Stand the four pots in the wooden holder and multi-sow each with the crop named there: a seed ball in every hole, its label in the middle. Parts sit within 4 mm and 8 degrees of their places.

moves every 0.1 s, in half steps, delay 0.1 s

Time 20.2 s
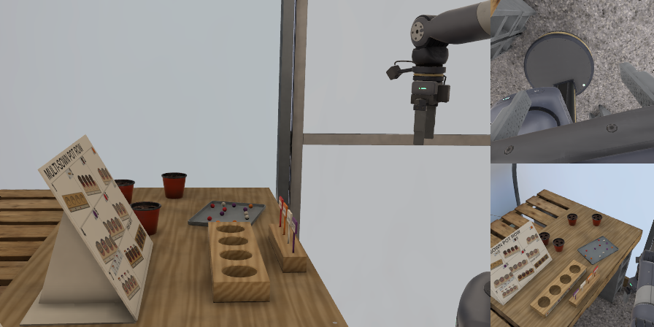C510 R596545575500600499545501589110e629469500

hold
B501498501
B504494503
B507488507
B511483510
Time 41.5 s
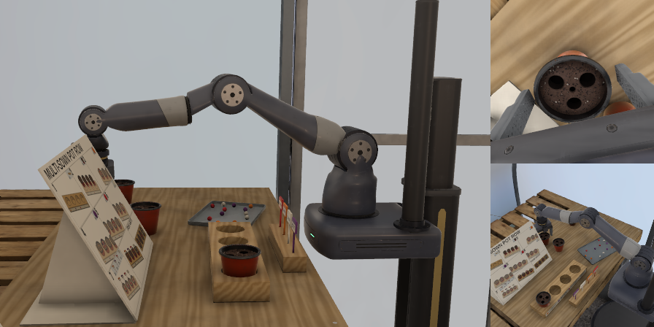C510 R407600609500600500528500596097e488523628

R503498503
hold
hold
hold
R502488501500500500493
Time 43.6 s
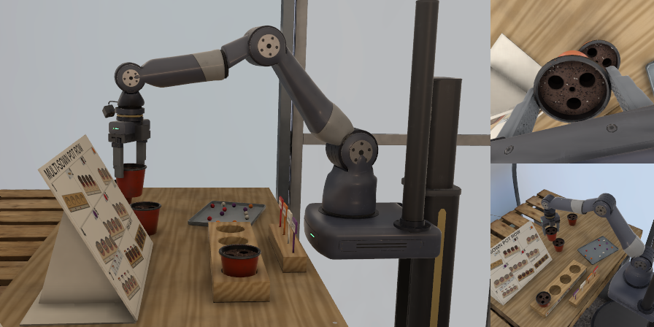C510 R433573606499600500542500591080e512492629

R562502454498510499500
R561504449500510500500
R564506442500510500500
R570508436498512499500
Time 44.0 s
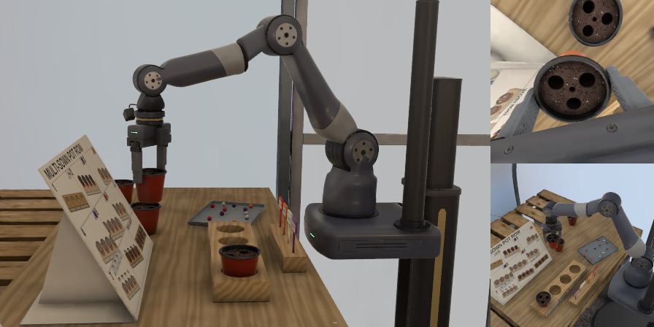C510 R447575594499600500549500587080e520486625

R573508429498514499500
R577512424500514500500
R577514424500514500500
R576514426498514499500
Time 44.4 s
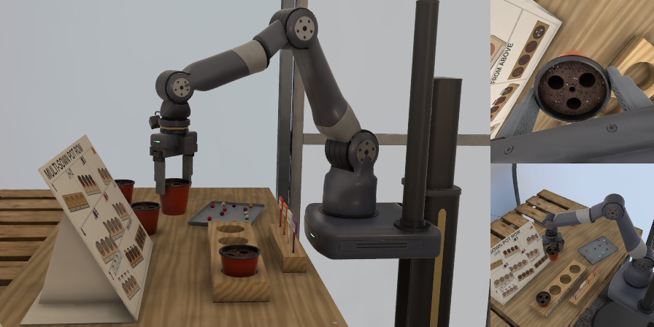C510 R464578578499600501558500581080e528483619

R578514427498514499500
R580516427500514500500
R579518428500512500500
R576518431497510500500
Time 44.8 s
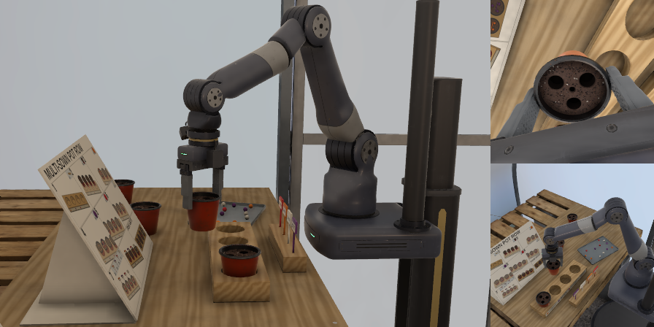C510 R482582561500600501566500575080e535483612

R574520434498508499500
R563518446498504499500
R545516465
R523510483
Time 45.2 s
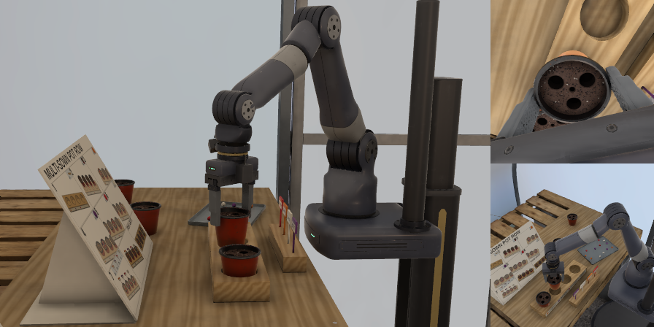C510 R495586550500600500569500572080e539483607

R508504494
hold
hold
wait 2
R502516501
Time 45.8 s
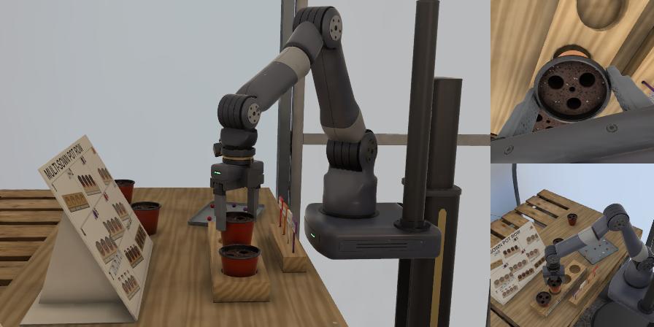C510 R496587549500600500569500572080e539484606

R501532498
R501538498
R502534501
R500526503
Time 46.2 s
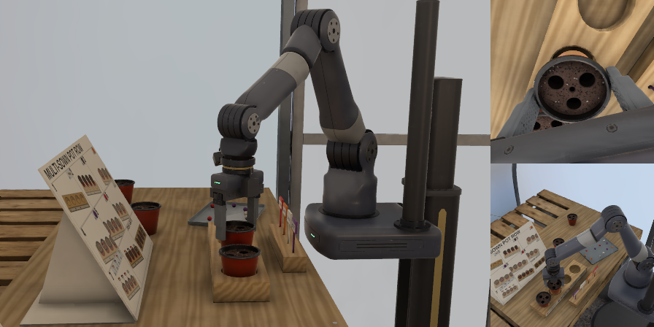C510 R496594548500600500569500572080e537486603

R500518503
hold
R502500501
hold
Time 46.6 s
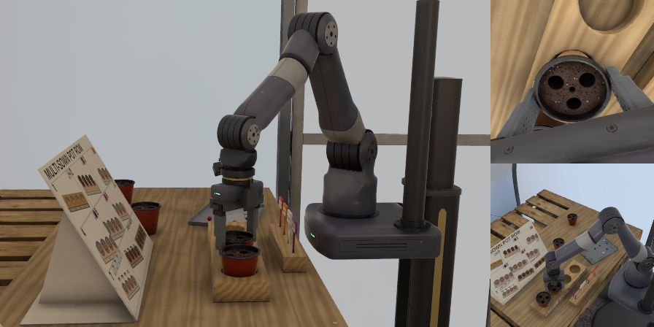C510 R496598548500600500569500572080e536487602

hold
R502500501500500500520
hold
hold
R500498503
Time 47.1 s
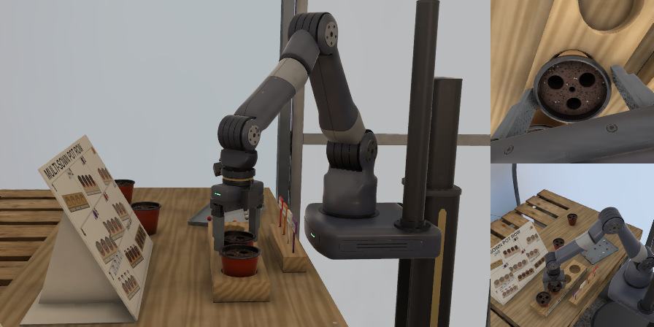C510 R496598548500600500569500572100e536487602

hold
hold
R500486503
R500460503
R491438513
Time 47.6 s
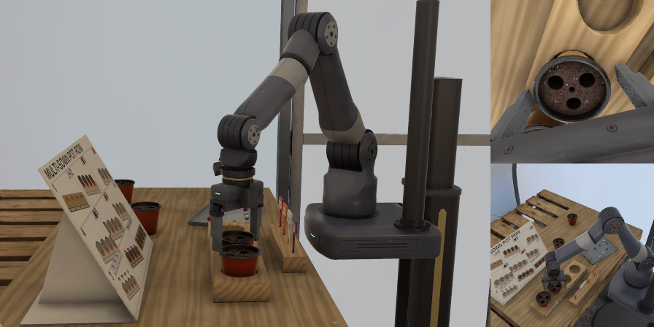C510 R496597548500600500569500572100e537487602

R477430533500502500500
R458434554500504500500
R442448572500504500500
R434462581500506500500
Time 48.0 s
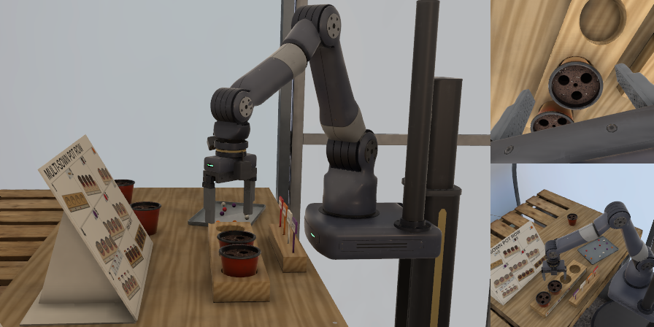C510 R489581557500600500570500571100e538481613

R433474582500508500500
R430480585502508501500
R429488587502506501500
R430494585500506500500
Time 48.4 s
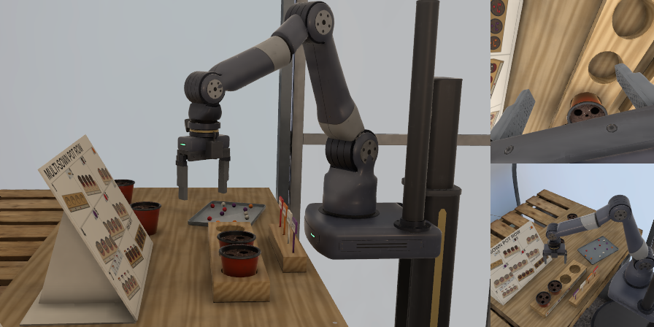C510 R473576574500600500574500567100e534480620

R430498585500506500500
R433502585502506501500
R433508585502506501500
R433514585502508501500
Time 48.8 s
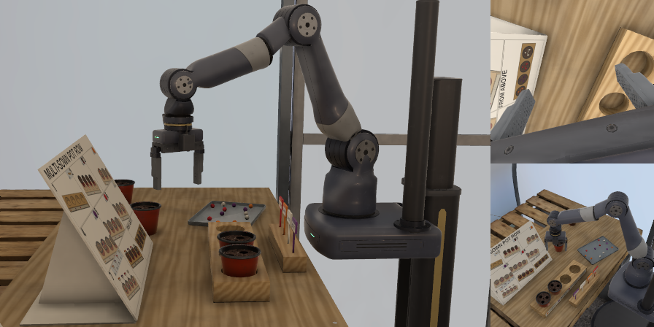C510 R459576590500600500577500564100e528482625

R433520582502508501500
R437532578500506500500
R443544570500504500500
R457550555
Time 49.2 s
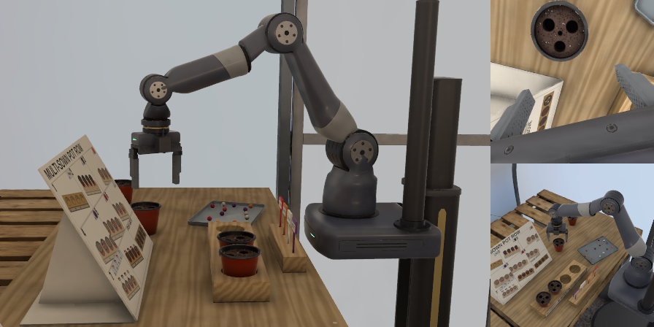C510 R442582610500600500580500560100e514489631

R476546530
R491530513
R499512504
hold
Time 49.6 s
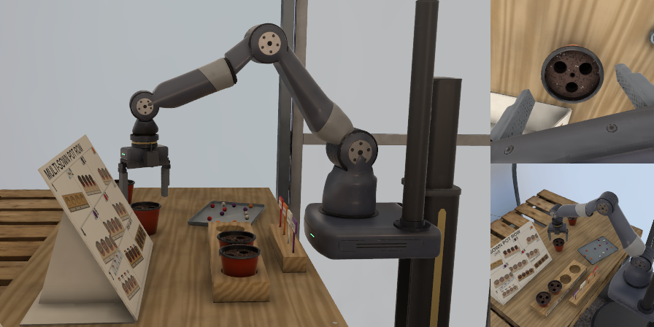C510 R437591615500600500580500559100e510493632

hold
R504516501
R504536501
R503538500
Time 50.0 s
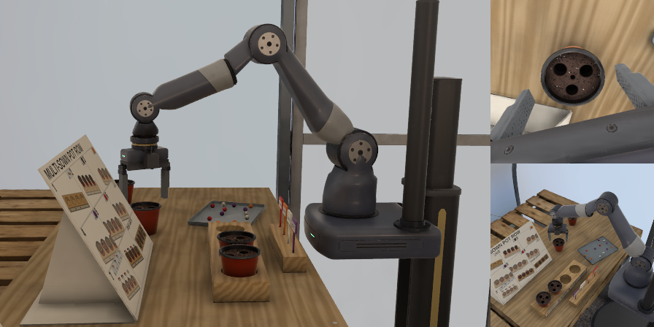C510 R437593615500600500580500559100e510493632

R502530501
R502516501
R502506501
hold
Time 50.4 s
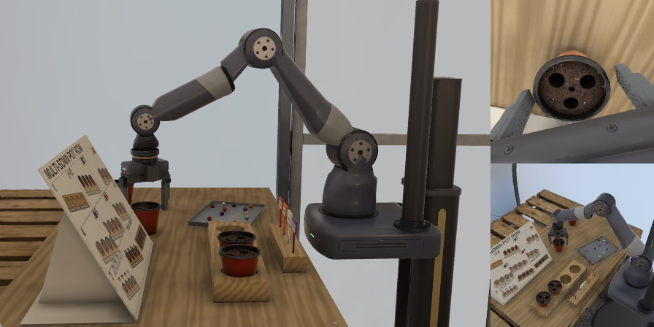C510 R437600615500600500580500559100e507496632

hold
R503498500500502500474
hold
hold
